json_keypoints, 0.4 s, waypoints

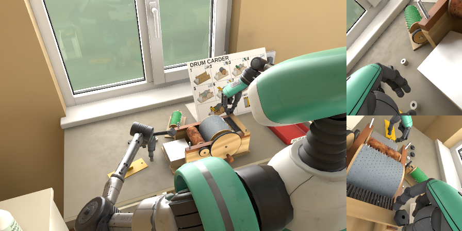R 603 -165 985, -1 -1 -100, 26 97 -1, 5, tips -2 32 125, 31 61 126, 7 45 71, -10 41 64, -22 41 57. L 570 204 895, 0 3 -100, -96 27 1, 30, tips 15 -25 124, 23 -69 125, 6 -69 125, -10 -40 66, -21 -39 60. Base. Camera -215 330 1655, 77 -23 -59, -32 -95 -5
{"right": {"points": [603.7, -164.5, 1105.3, 599.7, -177.4, 985.3, 606.2, -153.0, 985.2], "thumb": [-2.3, 32.5, 124.5], "index": [30.9, 60.6, 125.8], "middle": [6.9, 44.8, 70.7], "ring": [-10.2, 40.8, 63.6], "little": [-21.9, 40.6, 57.4]}, "left": {"points": [570.4, 200.5, 1015.3, 546.0, 210.2, 895.6, 594.0, 197.0, 895.1], "thumb": [15.2, -24.5, 124.3], "index": [23.4, -69.3, 125.2], "middle": [6.3, -69.2, 125.0], "ring": [-10.1, -40.1, 65.8], "little": [-21.5, -39.0, 59.7]}, "base": [0.0, 0.0, 0.000]}

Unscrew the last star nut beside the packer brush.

{"right": {"points": [603.7, -164.4, 1105.2, 597.9, -184.0, 985.3, 608.0, -146.0, 985.1], "thumb": [13.5, 22.9, 124.7], "index": [15.9, 70.3, 125.8], "middle": [6.9, 44.9, 70.0], "ring": [-10.3, 40.8, 62.8], "little": [-21.6, 40.6, 57.4]}, "left": {"points": [570.4, 200.5, 1015.4, 546.1, 210.1, 895.7, 593.9, 197.0, 895.2], "thumb": [15.4, -24.6, 124.3], "index": [23.4, -68.9, 125.2], "middle": [6.3, -69.3, 124.9], "ring": [-10.2, -40.3, 65.5], "little": [-21.2, -39.1, 59.7]}}
